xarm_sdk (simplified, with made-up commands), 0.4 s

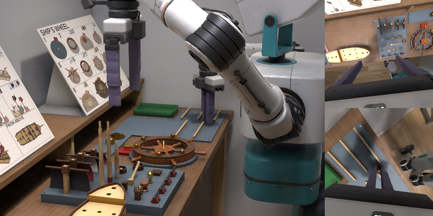R 321 -427 13, 0 0 -100, -70 71 0, 14. L 380 290 289, 0 0 -100, 0 -100 0, 128. Base. Camera 1 1392 584, 25 -93 -27, -97 -26 -1
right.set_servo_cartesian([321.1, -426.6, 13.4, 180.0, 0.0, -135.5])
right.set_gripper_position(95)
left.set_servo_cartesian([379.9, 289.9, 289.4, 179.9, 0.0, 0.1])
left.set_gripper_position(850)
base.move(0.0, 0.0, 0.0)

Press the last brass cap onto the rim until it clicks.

right.set_servo_cartesian([321.1, -425.8, 28.8, 180.0, 0.1, -135.5])
right.set_gripper_position(0)
left.set_servo_cartesian([380.1, 289.8, 289.3, 179.9, 0.0, 0.1])
